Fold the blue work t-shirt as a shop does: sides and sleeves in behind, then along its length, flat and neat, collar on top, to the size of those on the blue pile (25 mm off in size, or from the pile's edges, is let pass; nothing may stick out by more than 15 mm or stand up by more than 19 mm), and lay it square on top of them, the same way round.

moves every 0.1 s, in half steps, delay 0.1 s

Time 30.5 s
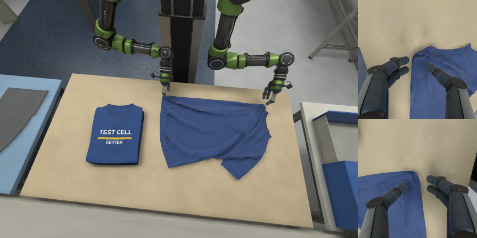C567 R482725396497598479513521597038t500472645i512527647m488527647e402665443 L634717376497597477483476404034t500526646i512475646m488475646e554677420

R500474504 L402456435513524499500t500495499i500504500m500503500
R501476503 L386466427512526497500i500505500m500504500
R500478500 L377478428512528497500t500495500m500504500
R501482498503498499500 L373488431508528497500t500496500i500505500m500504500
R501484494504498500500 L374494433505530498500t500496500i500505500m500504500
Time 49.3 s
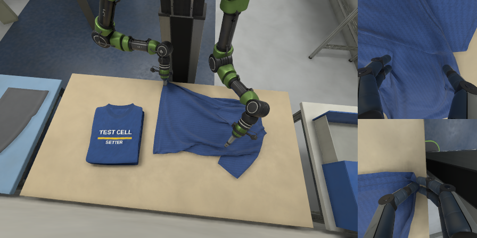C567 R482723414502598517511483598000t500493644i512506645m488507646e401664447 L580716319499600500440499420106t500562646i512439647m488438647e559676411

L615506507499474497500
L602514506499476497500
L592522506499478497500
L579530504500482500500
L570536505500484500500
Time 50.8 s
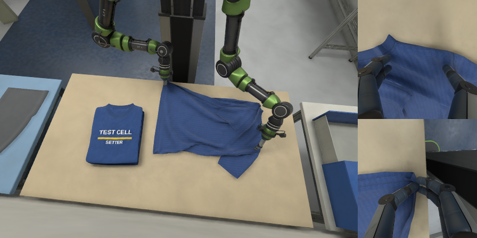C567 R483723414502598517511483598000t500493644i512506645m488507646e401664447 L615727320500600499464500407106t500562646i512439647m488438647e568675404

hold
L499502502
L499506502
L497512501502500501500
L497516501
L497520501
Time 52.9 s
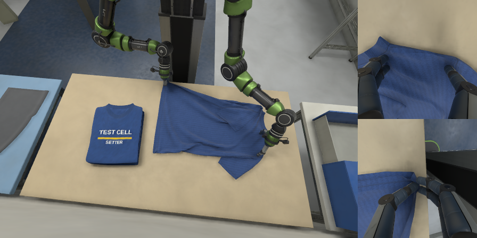C567 R483723414502598517511483598000t500493644i512506645m488507646e401664447 L620732312500600501464501407115t500566645i512434647m488434647e574672396

L519502476
L516502479
L514502482t500501500
L513502486t500494501i500503501m500504501
L509502491t500489502i500507502m500507502
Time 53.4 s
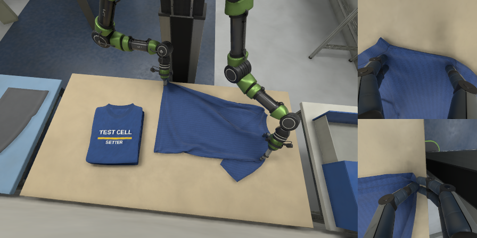C567 R483723414502599517511483598000t500493644i512506645m488507646e401664447 L623732307500600500464500407118t500567646i512432647m488433647e577670392

L507502494t500488502i500509502m500509502
Lt500490502
Lt500494501
Lt500499500i500503500m500503500
Lt500502499i500500499m500500499
Lt500503499m500499499
Lt500503499
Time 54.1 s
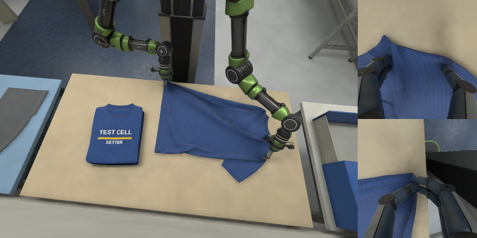C567 R483723414502598517511483598000t500493644i512506645m488507646e401664447 L624732306500600500464500407105t500560647i512438647m488438647e578670391

hold
Lt500502499i500499499
hold
L501500503t500502500i500499500m500499500
L501496503t500503499i500499500m500499499
L501484503t500503499i500499500m500498499
L500474504t500498500i500503500m500502500
L500462504t500489500i500511500m500510500
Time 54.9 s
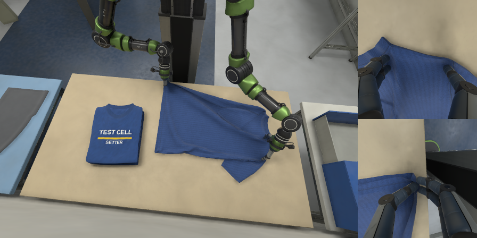C567 R483723414502598517511483598000t500493644i512506645m488507646e401664447 L624730306500600500464500407109t500563645i512437647m488437647e578670391

L499456508t500488500i500511500m500512500
L501458513500498500500t500489500i500511500m500511500
L500464524t500489500i500511500m500512500
L503472543t500488500i500512500m500512500
L506474562500498500500t500489500i500512500m500512500
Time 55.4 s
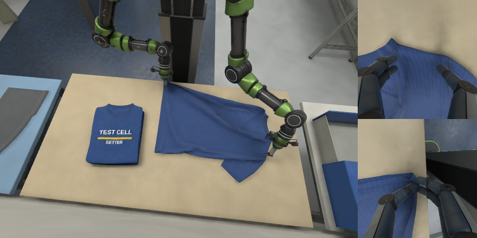C567 R483723414502598517511483598000t500493644i512506645m488507646e401664447 L625723309500600500464500407073t500545646i512454647m488455647e577671393

L507478582500496500500t500488500i500512500m500512500
L507482597t500488500i500512500m500512500
L506486605500496500500t500488500i500512500m500512500
L505490607t500489500i500512500m500512500
L505492603500496500500t500495499i500504499m500504499
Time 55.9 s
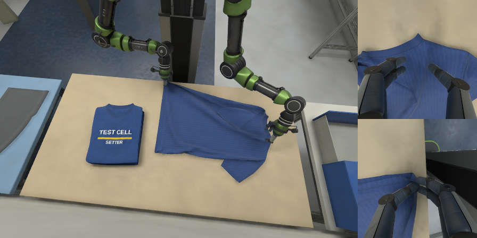C567 R483723414502598517511483598000t500493644i512506645m488507646e401664447 L626720327500600500466500406039t500528646i512472647m488472647e571674404

L505496596t500497500i500502500m500502500
L503500593502496501500t500497499i500502499m500502499
L501506590t500493498i500506499m500506499
L499510587t500499500i500501500m500501500
L498512584500498500500t500497500i500502500m500502500
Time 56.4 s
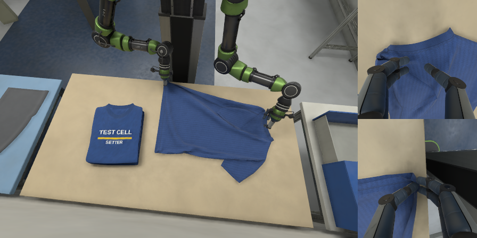C567 R483723414502598517511483598000t500493644i512506645m488507646e401664447 L627720346500600500468500405027t500521644i512477646m488477646e564676413

L496512577500498500500t500503501i500500501m500500501
L495514570500496500500
L495514561
L496514553
L498512545
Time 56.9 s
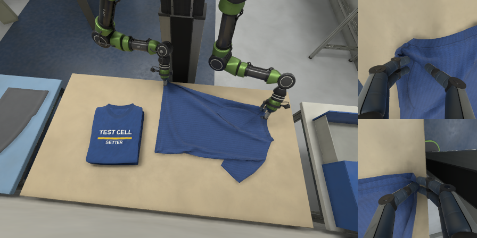C567 R483723414502598517511483598000t500493644i512506645m488507646e401664447 L627723359500600500470500405030t500524645i512477647m488477647e557677418

L497510536
L497508527
L498506519
hold
hold
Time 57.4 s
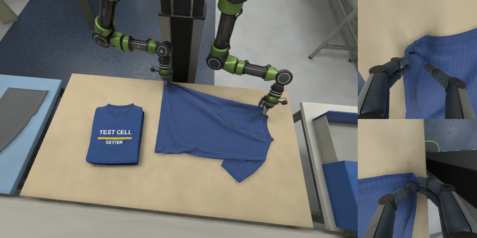C567 R483723414502598517511483598000t500493644i512506645m488507646e401664447 L626725364500600500470500405030t500524645i512477647m488477647e555677420

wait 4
L497500501
hold
hold
L499500502500498500500t500496500i500505500m500505500
hold
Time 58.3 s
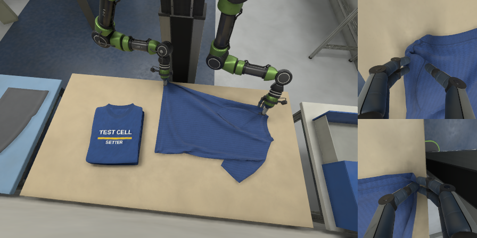C567 R483723414502598517511483598000t500493644i512506645m488507646e401664447 L626725364500600500470500404028t500523645i512478647m488478647e555677420

L499504502t500496500i500506500m500505500
L497506501500498500500t500496500i500506500m500506500
L497510503500496500500t500496500i500506500m500505500
L495512502t500496500i500506500m500506500
R498498499 L495514502500494500500t500496501i500505500m500505500
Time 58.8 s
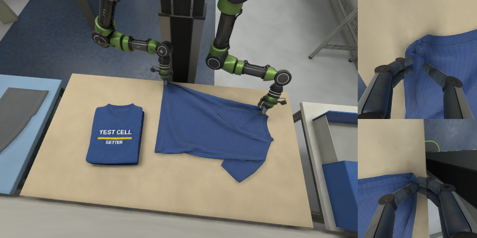C567 R483723414502598517511483598000t500493644i512506645m488507646e401664447 L626726364500600500472500404013t500517645i512487647m488486647e554677420

R499494497 L494516504500494500500t500496501
R501490494 L494518504500492500500t500498500i500501500m500501500
R500486491 L494518504500492500500t500496498i500504499m500504499
R500482485503500499500 L495518502t500497500i500501500m500501500
R500478480 L495516502500494500500t500498500
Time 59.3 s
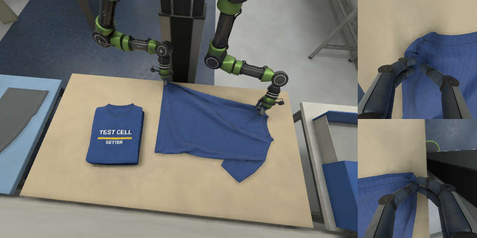C567 R482721413502598517511482598000t500493644i512506645m488507646e402664448 L625730365500600500477500403003t500512645i512491646m488491646e552677421

R501474474503500499500 L497512503i500498500
R499470467503500499500 L497508503500496500500
R498470460504500500500 Lm500499500
R496470455504500500500 L497506501i500497501
R495474452504500500500
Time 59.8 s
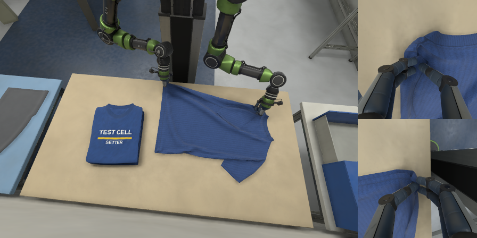C567 R482716406502598520511479597000t500494644i512507646m488507646e409666455 L624731365500600500479500402003t500511645i512492645m488491646e552677421

R493476447504500500500 Li500497502
R492478444504500500500 Li500496502
R491482441504500500500
R491486441504500500500 Li500496502m500499500
R493490442506500501500 L499504502
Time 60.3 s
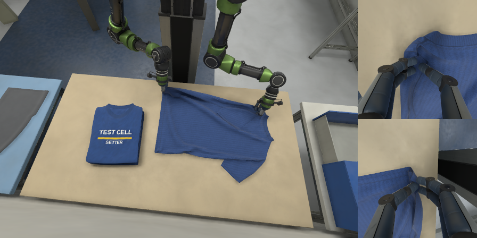C567 R481712395503597524511476596000t500494644i512507646m488507646e421670458 L624731365500600500479500402003t500511645i512491646m488490646e551677421

R490498443507500499500 Li500495503
R490504443507500499500 L502504501500498500500t500501500m500499501
R489514445507500499500 L504504500
R489518445509500500500 L504506500500496500500m500499501
R489526447509500500500 L507506499i500495503
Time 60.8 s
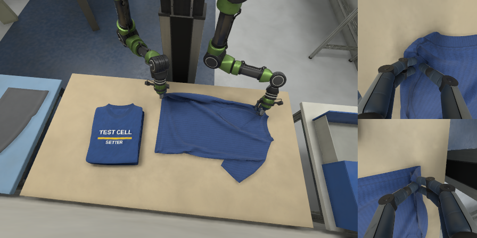C567 R479713385504596529511471595000t500494644i512507646m488507646e432673455 L625731365501600500480500402004t500511645i512491646m488490647e552677421

R490528448509500500500 L507506499499496502500
R491532450509500500500 L509506500499496502500
R492532455509500500500 L509506500499494502500i500494502
R494534460509500500500 L509506500
R494536464509500500500 L509506500500496500500
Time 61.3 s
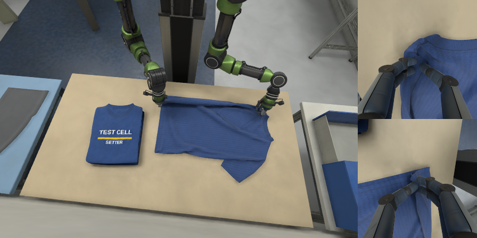C567 R477719375504593536511464593000t500494644i512507646m488507646e439675448 L626731364500600500483500401004t500511645i512491646m488490647e553677421

R496536470507500499500 L510506498500496500500t500499500
R496536474507500499500 L510506498500496500500
R496532479 L510506498500496500500
R497528483504500500500 L509506500500496500500
R497524488 L509506500
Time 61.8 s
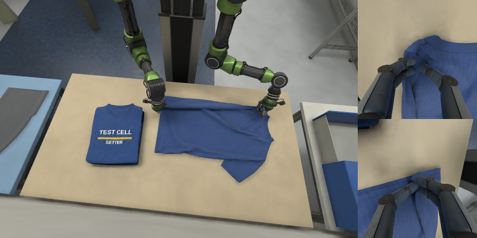C567 R476726370505591540510460591000t500494644i512507646m488507646e442676443 L628731364500600500486500401004t500510645i512490646m488490647e554677420

R498520490504500500500 L506506501499496502500t500501501
R499514493 L506506501m500500499
R500510496
hold
hold
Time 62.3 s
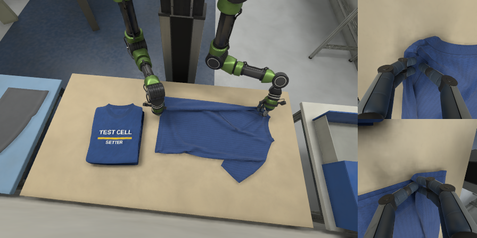C567 R476729368505591542510458590000t500494644i512507646m488507646e443676441 L629731364500600500488500401004t500511646i512490646m488490646e554677420

hold
Li500495503m500500501
Lt500501500
Lm500501501
hold
Rt500502499i500499499m500498499
Rt500493500i500507500m500507500
Rt500486502i500513501m500512501
Rt500485502i500513501m500513501 Li500494502
Rt500491501i500508501m500508501
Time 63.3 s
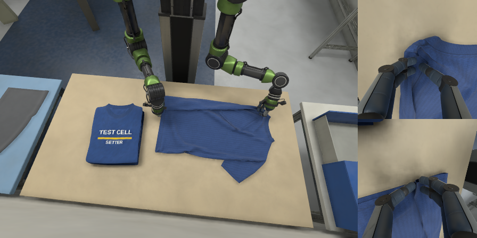C567 R476729368505591542510458590017t500482645i512517646m488516647e443676441 L629731364500600500488500401004t500511646i512490647m488490647e554677420

hold
Rm500501500 Lt500500499
Lm500500499
R500498500 L501502503
R500496500 L501498503
R499490497 L501488503500500500500t500500501m500499500
R500484496 L499478502t500499500i500501500m500501500
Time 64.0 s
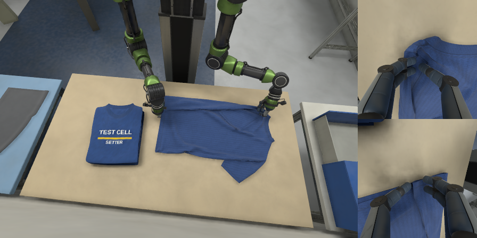C567 R476729368505591542510458590024t500479645i512520647m488520647e443676441 L629731364500600500488500401005t500511645i512488647m488490646e554677420

R496478494 L499464502t500496498i500506498m500504499
R495474491 L499456502t500493497i500510496m500506498
R494470489 L498456499t500501501i500500499m500499501
R494468484t500496500i500505500m500504500 L497460497500502500500t500508502i500493501m500492501
R494470478497500501500t500492500i500508500m500508500 L493464486500504500500t500517502i500483501m500483501
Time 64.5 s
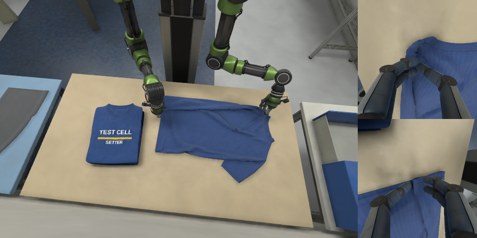C567 R475724366505591542510458590026t500478645i512521647m488521647e444677439 L629723363500600500488500401002t500510645i512491646m488491646e555677420

R495472472495500502500 L487468475500506500500t500519501i500481501m500481501
R496474465490500502500 L478468455500506500500
R497474457488500501500i500502500 L470468434500506500500m500492500
R497476448487500501500 L459468410500506500500
R498476440484500502500 L450470390498506499500
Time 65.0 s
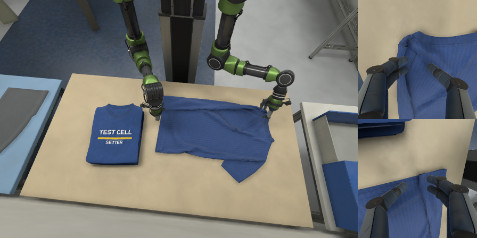C567 R474719359504593537510463592040t500471645i512527647m488528647e446677434 L625717354500600501484501401039t500529646i512473647m488473647e557677418

R499478434484500502500 L442474374498508499500
R500480430484500502500 L437478365497508501500
R501484428484498502500 L436484364499508502500
R501486428484498502500 L437488367497508501500
R501490428482500501500 L440492375497508501500
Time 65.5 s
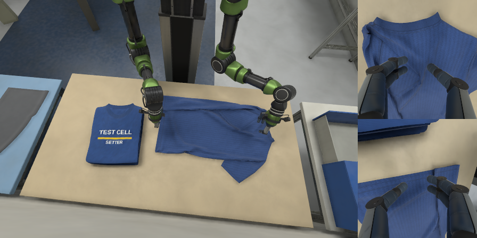C567 R474715344503596527510473596040t500471645i512528647m488528647e449676426 L613714328500600501479501402040t500529646i512472647m488472647e563676410

R500494430484500502500 L443496383497508501500
R500498432484500502500 L446500391498508499500
R499502434484500502500 L446504395498508499500
R501506435484500502500 L446508395498508499500
R500510436484500502500 L445512397499508502500
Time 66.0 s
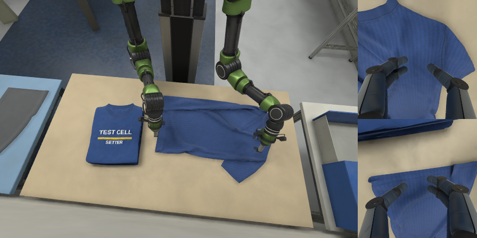C567 R474715330501599517511483598040t500471645i512528647m488528647e451676419 L602714305500600500473501404040t500529646i512472647m488472646e567674398

R501516435487500501500 L445518397499508502500
R500520436487500501500 L445522397498508499500
R501522439487500501500 L447524402498508499500
R501524444487500501500 L449526407498508499500
R501524448487500501500 L455526419498508499500
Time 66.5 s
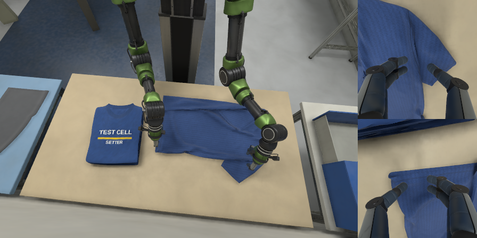C567 R475719317501600508511492599040t500471645i512528647m488528647e452674413 L592719285500600501468501405040t500529646i512472647m488472646e569669383

R501524454488500501500 L458524427
R500522461491500500500 L464522438497506501500
R501520468491500500500 L469520447
R501516474 L473518457499504502500
R500512480493500501500 L480514467
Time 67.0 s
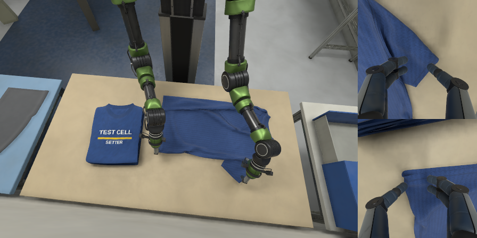C567 R475724309500600502511498599040t500471645i512528647m488528647e453673409 L585724272500600500464500407040t500529646i512472647m488472646e569663373

R500508485 L485510476500502500500
R500506491 L489506484
L492502492
hold
hold
